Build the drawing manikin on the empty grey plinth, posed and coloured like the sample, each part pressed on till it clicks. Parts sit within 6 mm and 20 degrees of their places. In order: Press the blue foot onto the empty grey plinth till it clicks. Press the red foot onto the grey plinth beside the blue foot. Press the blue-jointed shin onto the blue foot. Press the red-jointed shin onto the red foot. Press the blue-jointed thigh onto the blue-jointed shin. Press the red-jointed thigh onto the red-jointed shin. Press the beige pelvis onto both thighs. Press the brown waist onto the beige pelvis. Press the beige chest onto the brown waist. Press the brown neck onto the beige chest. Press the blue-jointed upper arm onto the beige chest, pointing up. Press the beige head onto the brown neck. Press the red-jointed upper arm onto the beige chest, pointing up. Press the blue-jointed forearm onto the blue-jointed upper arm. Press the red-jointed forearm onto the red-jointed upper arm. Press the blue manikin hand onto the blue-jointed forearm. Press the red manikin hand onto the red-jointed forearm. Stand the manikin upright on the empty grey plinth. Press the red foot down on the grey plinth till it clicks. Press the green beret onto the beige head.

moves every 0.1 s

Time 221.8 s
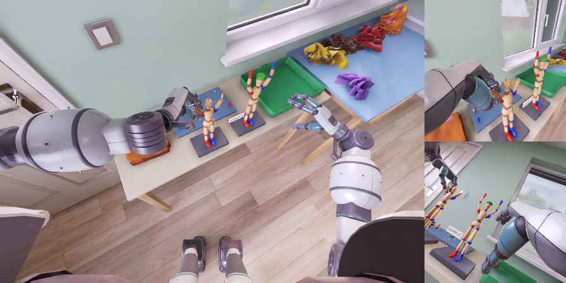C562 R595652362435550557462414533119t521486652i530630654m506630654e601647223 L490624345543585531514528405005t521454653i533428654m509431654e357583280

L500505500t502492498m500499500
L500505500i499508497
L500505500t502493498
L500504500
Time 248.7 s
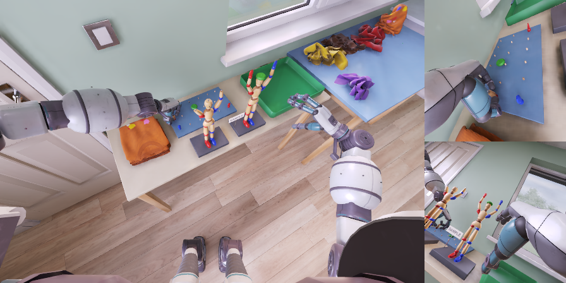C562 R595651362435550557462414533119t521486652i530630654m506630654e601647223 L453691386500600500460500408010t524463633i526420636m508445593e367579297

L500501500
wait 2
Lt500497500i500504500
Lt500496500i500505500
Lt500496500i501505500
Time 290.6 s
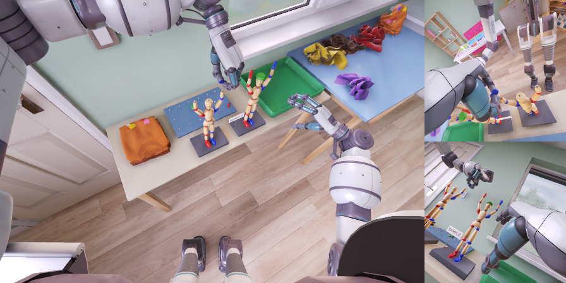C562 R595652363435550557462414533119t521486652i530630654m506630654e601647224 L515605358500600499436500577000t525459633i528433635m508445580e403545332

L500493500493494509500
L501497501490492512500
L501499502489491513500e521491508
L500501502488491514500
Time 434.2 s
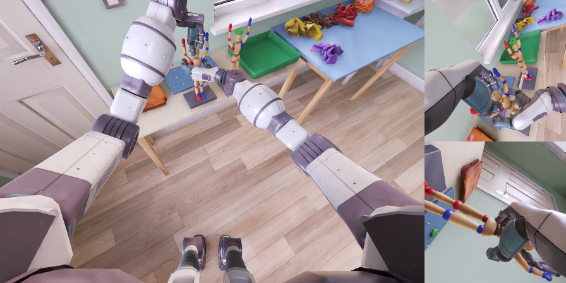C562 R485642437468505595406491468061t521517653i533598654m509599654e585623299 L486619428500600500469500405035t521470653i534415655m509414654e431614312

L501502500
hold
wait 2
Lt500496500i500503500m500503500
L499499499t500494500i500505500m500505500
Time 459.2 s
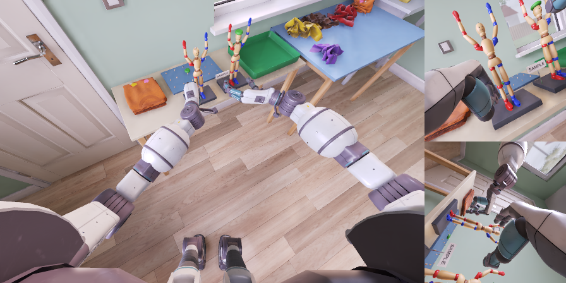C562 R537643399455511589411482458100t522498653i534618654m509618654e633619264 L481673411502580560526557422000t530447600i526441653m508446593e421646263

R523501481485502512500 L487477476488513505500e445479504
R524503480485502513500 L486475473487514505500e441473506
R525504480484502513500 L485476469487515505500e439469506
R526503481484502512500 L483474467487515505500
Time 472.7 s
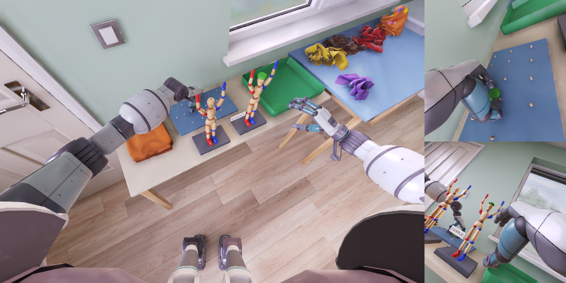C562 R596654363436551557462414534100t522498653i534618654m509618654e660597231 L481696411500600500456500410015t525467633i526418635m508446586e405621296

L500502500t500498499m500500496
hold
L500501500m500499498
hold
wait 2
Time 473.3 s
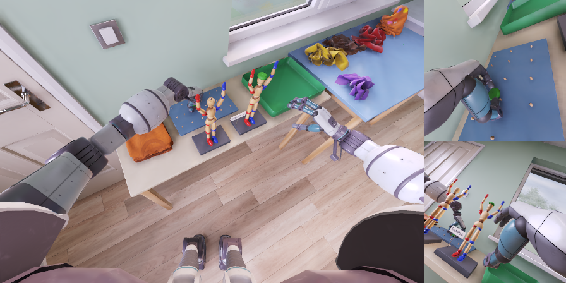C562 R596654363436551557462414534100t522498653i534618654m509618654e660597231 L481696411500600500456500410015t525467633i526418635m508445581e405621296

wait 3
L500496501
L500488500
L501475499
L502463497
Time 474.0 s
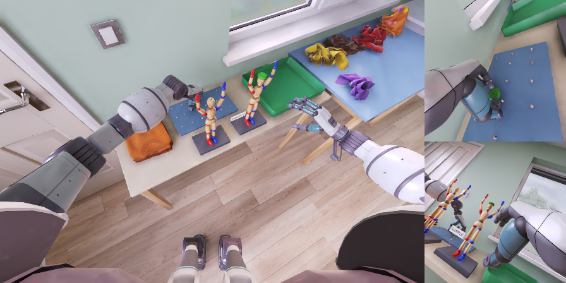C562 R596654363436551557462414534100t522498653i534618654m509618654e660597230 L481691410500600500456500410015t525467633i526418635m508445581e403620295

L506453493
L509447488
L513446483
L516447480e489489503
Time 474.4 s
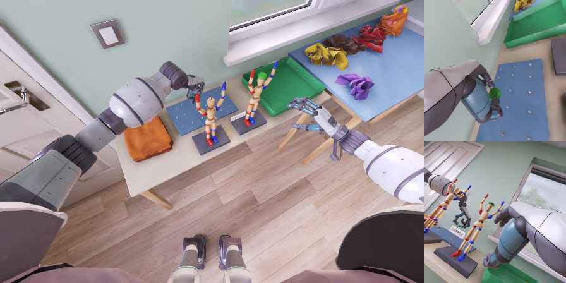C562 R596654363436551557462414534100t522498653i534618654m509618654e660597230 L484671406500600501456501410015t525467633i526418635m508445581e398616296

L517449477499499500500e491490504
L518450474e493491505
L520452472
L520452471
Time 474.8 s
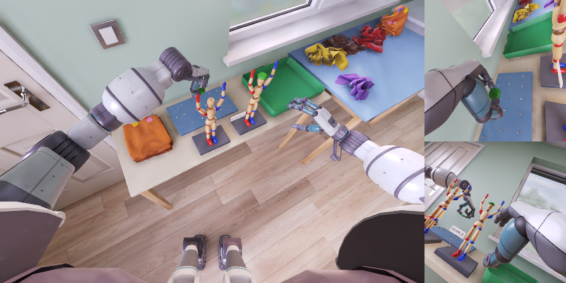C562 R596654363435551557462414534100t522498653i534618654m509618654e660597230 L492650396500600501457501410015t525467633i526418635m508445581e395613297

L519453469
L518455467
L516455465
L515455464
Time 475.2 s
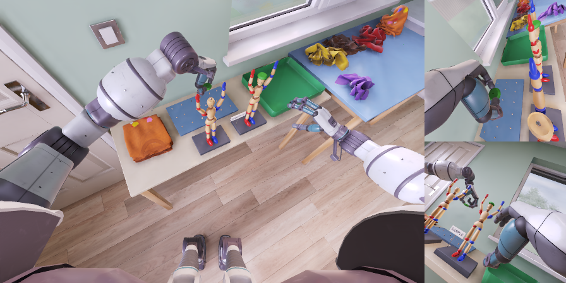C562 R596654363435551557462414534100t522498653i534618654m509618654e660597230 L499631382500600501457501410015t525467633i526418635m508445581e395611299

L511457462e499490508
L508459460
L505465462
L503473467499501500500
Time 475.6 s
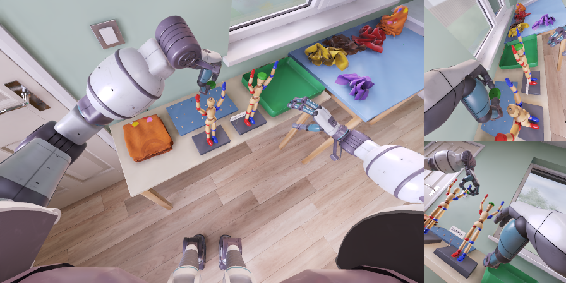C562 R596655363436551557462414534100t522498653i534618654m509618654e660597231 L502615367500600501457501410015t525467633i526418635m508445581e394608301

L501486477
L500496486
hold
hold
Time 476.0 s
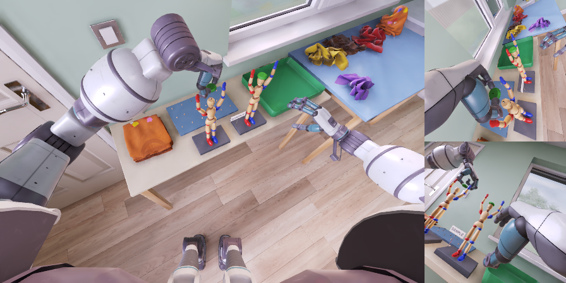C562 R596655363436551557462414534100t522498653i534618654m509618654e660597231 L502612360501600500456501410015t525467633i526418635m508445581e393608301

hold
hold
hold
L500500499499500500500
L500501497499500501500
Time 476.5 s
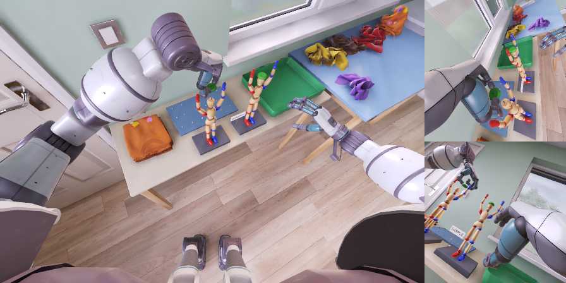C562 R596654363436551557462414534100t522498653i534618654m509618654e660597231 L502612360500600500456500410015t525467633i526418635m508445581e394608301

L500501496498500501500
L500501495498500501500
L500501496498500502500
L500502495498501502500
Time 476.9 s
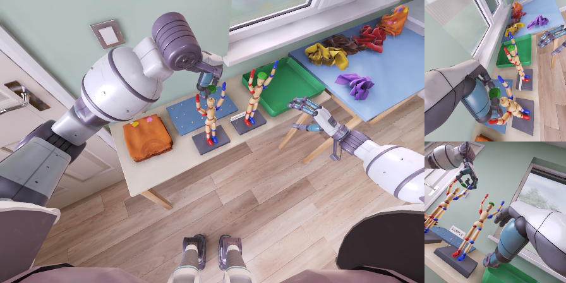C562 R596655363436551557462414534100t522498653i534618654m509618654e660597231 L502612358499600498456497410015t525467633i526418635m508445581e394607302

L500502495497500502500
L500503496497500503500
L500503497497500502500
L500504498
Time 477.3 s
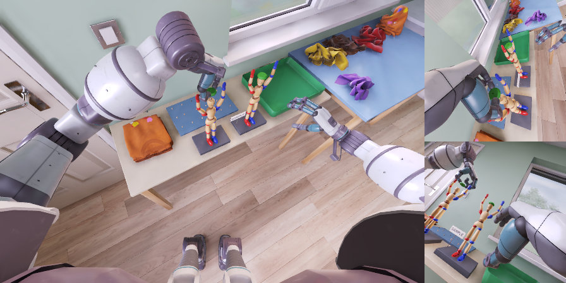C562 R596654363436551557462414534100t522498653i534618654m509618654e660597231 L502613356495600494456492411015t525467633i526418635m508445581e395607303

L500505498499500501500
L500506499
L500506500
L500506500
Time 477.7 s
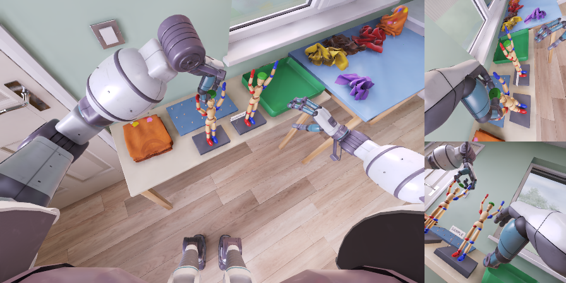C562 R596654363436551557462414534100t522498653i534618654m509618654e660597231 L502615356495600493456491411015t525467633i526418635m508445581e395608302

L500505500
L500504500
L500503500
L500503500
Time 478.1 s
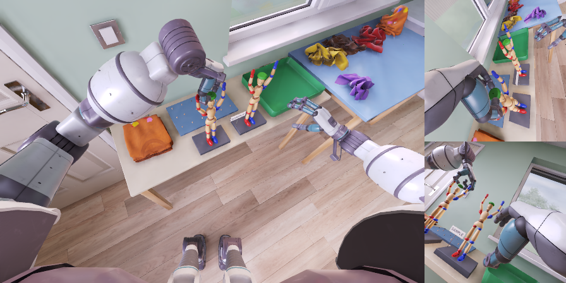C562 R596654363436551557462414534100t522498653i534618654m509618654e660597231 L502617356495600493456491411015t525467633i526418635m508445581e395608302

L500503500
L500503500
L500503500
L500503500
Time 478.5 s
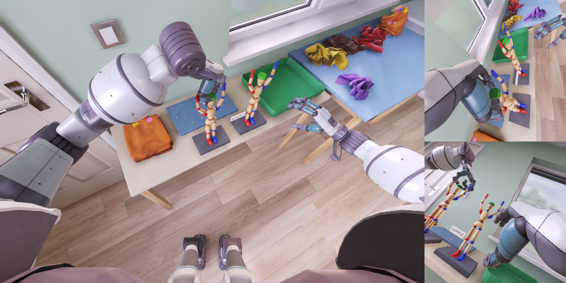C562 R596654363436551557462414534100t522498653i534618654m509618654e660597231 L502618356495600493456491411015t525467633i526418635m508445581e395609301

L500504500
L500505500
L500505500
L500504500t499499499i501504499m500499500
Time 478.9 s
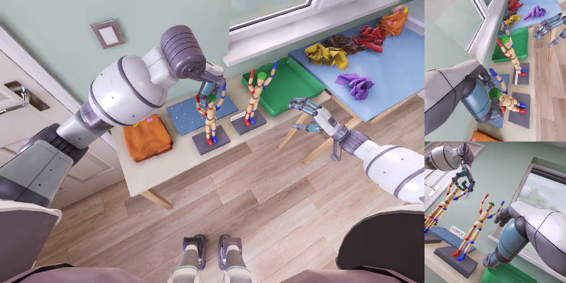C562 R596655363436551557462414534100t522498653i534618654m509618654e660597231 L502620356495600493456491411015t525467633i526418635m508445581e395610300

L500503500
hold
hold
Lt499495499i501507498m500500501
Lt500490497i502511496
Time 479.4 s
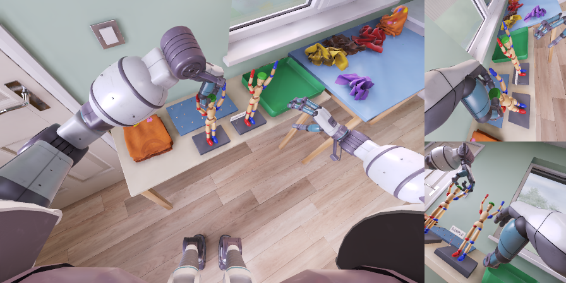C562 R596655363436551557462414534100t522498653i534618654m509618654e660597231 L502620356495600493456491411015t524467633i526419635m508444581e395610300

Lt500488496i502513495m500500499
Lt500487495i502514494
L500503500i502514495m500500498
L500505500
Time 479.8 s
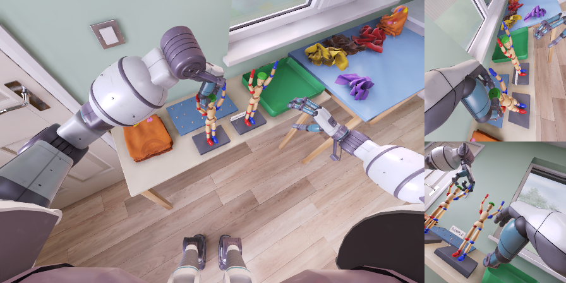C562 R596655363436551557462414534100t522498653i534618654m509618654e660597231 L502620356495600493456491411014t524467633i526419634m508444580e395610300

L500507500
L499509500
L499511500
L499513501
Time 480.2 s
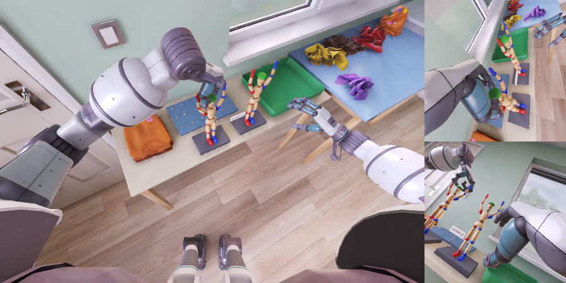C562 R596655363436551557462414534100t522498653i534618654m509618654e660597231 L502621356495600493456492411014t524466633i526419634m508444580e395610300

L499512501t502487495m500500499
R500501501 L500501501500500500500
hold
R500499502 L500501501500500500500
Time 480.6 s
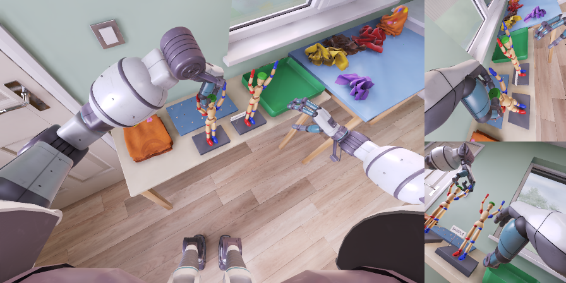C562 R596655363436551557462414534100t522498653i534618654m509618654e660597230 L502620356495600493456492411014t524466633i526419635m509444579e395610300

hold
hold
L500502500
hold
hold
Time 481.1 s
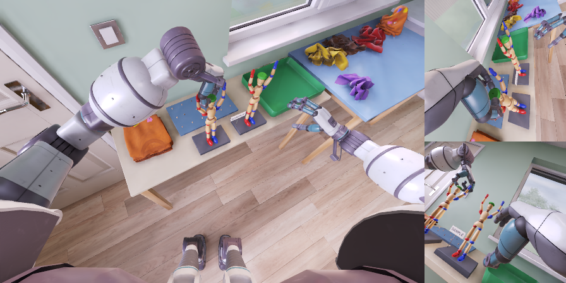C562 R596654363436551557462414534100t522498653i534618654m509618654e660597231 L502620356495600493456491411014t524466633i526419635m509444579e395610300

hold
L500501500
L500500499
L500499500
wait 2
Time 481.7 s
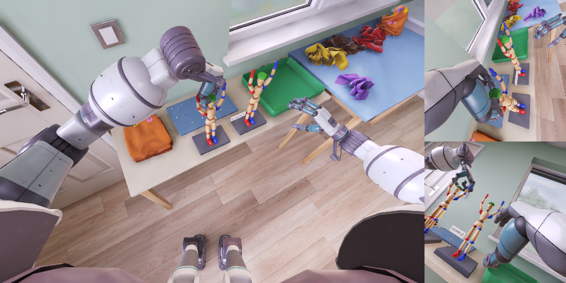C562 R596655363436551557462414534100t522498653i534618654m509618654e660597230 L502620356495600493456491411014t524466633i526420635m509444579e395610300

hold
hold
hold
hold
L500499500
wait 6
L500500500t500493498i501507497
L500501500t499500500i500501500
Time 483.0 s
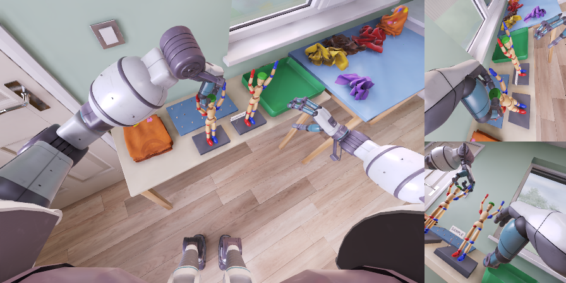C562 R596655363436551557462414534100t522498653i534618654m509618654e660597231 L502620356495600493456491411014t524467634i526419636m509444579e395610300

Lt500501500i500499500
hold
Lt500501500i500499500
Lt500502500i500499500
Lt500506500i499495500m500500501
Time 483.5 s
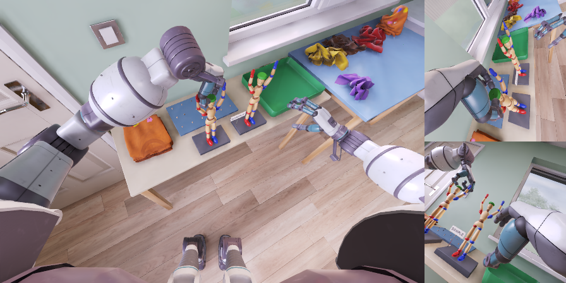C562 R596655363436551557462414534100t522498653i534618654m509618654e660597231 L502620356495600493456491411018t524469634i526417636m509444579e395610300

L500500500t501510501i499490499m500501506
L500496500t500506499i499493499m500502509
L500490500t500500499m500501509
L501480501m500500507
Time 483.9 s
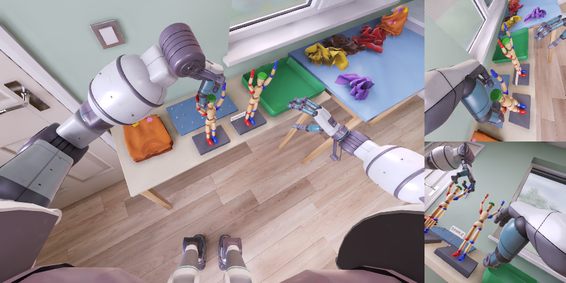C562 R596655363436551557462414534100t522498653i534618654m509618654e660597231 L502618356495600493456492411027t524475633i525409635m508446589e395609301

L502472502i500501500m500499505
L501465502
L500464501
L500470500
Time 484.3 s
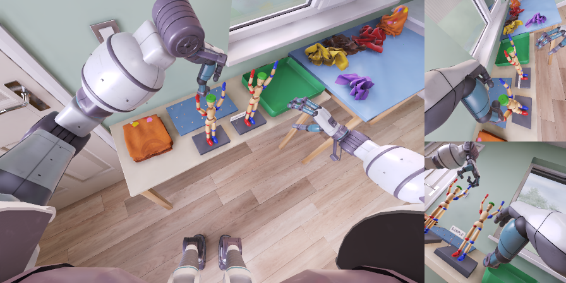C562 R596655363436551557462414534100t522498653i534618654m509618654e660597231 L503604357495600493456492411026t524474633i525410635m508445592e398605307

L500480499
L500491500
L500497500
hold
hold
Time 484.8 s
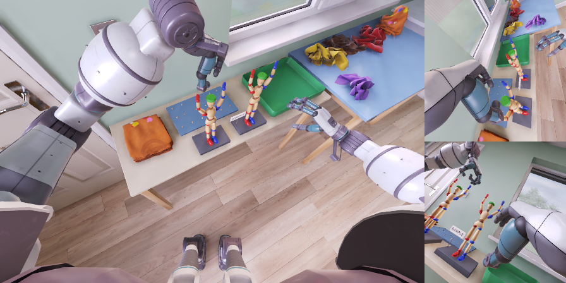C562 R596655363436551557462414534100t522498653i534618654m509618654e660597230 L503600356495600493456491411026t524474633i525410635m508445592e399602309

Lt505498502i500496502m500500502
Lt532481504i499475508m499501519
Lt555457495i502450507m497464555
Lt554435476i506432490m497400551
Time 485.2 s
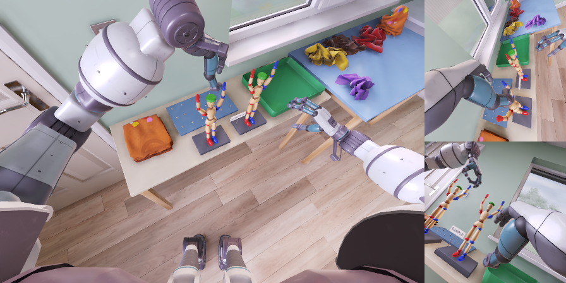C562 R596655363436551557462414534100t522498653i534618654m509618654e660597231 L503600357495600493456491411026t571445635i525369644m506428638e399602309

Lt526427461i512443477m499377513
Lt493439462i511469481m501412480
Lt483464475i507488489
Lt488487491i501501501m500493494
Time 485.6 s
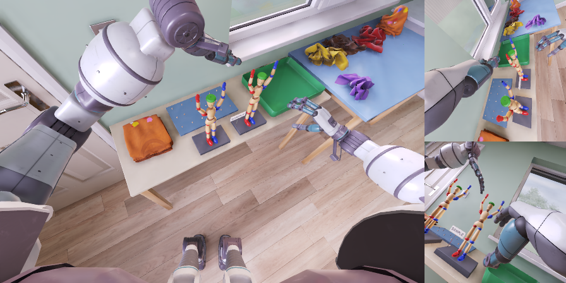C562 R596655363436551557462414534100t522498653i534618654m509618654e660597231 L503600357495600493456491411032t578374591i537325622m506318633e399602309

Lt497508506i492527523m499526516
Lt494527517i488567536m499584519
Lt481543516i491598527m502617478
Lt465552504i497579509m503590444
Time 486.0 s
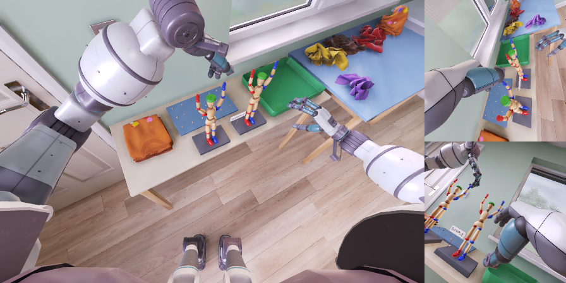C562 R596655363436551557462414534100t522498653i534618654m509618654e660597231 L503600356495600493456491411000t562407609i524409659m506428633e399602309

Lt463546493i500543497m504538447
Lt477527493
Lt490511495i500503499m500501493
Lt498502498m500500497
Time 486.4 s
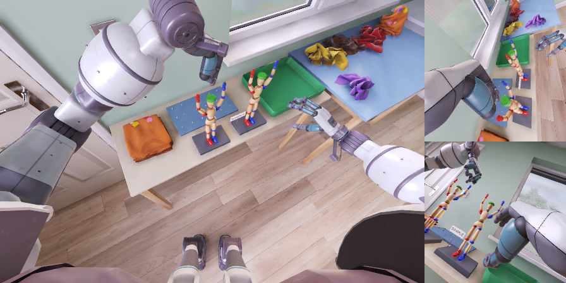C562 R596655363436551557462414534100t522498653i534618654m509618654e660597231 L503600357495600493456492411000t533443602i525434655m508446594e399602309

L501500498t497502498i501506499
L503500494t497502498
L507500486e503500502
L512502477e499492505
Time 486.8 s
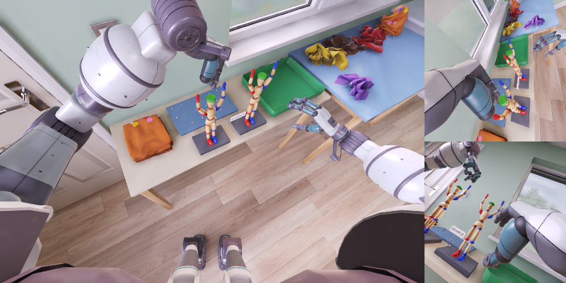C562 R596655363436551557462414534100t522498653i534618654m509618654e660597230 L504601353495600493456491411000t530446600i526440654m508446593e400603309

L515506470e498491505
L516512466e502500500
L514521466500499500500
L512527471501498500500
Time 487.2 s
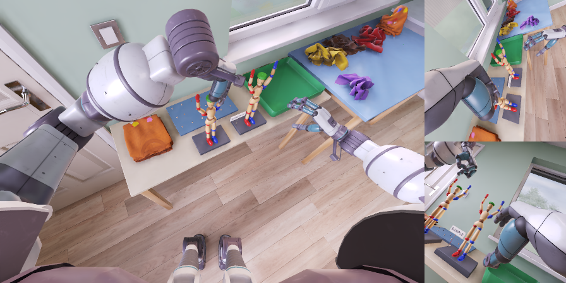C562 R596655363436551557462414534100t522498653i534618654m509618654e659597231 L510607340495600494457492410000t530446600i526440654m508446593e400603310

L508531478504495499500
L505532483509491498500
L501533487513487497500
L500535490514486497500
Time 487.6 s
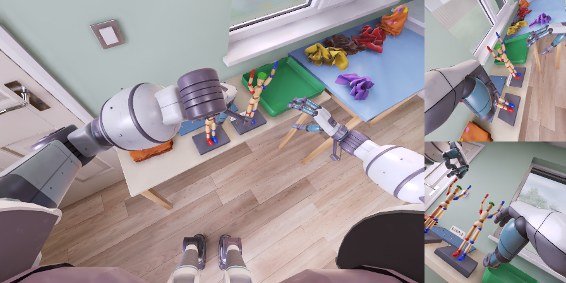C562 R596655363436551557462414534100t522498653i534618654m509618654e660597231 L512620334498600506469505405000t530446600i526440654m508446593e400612301

L499537493514486497500
L498538496514486497500e498528466
L496538498515486497500
L496538500515486497500
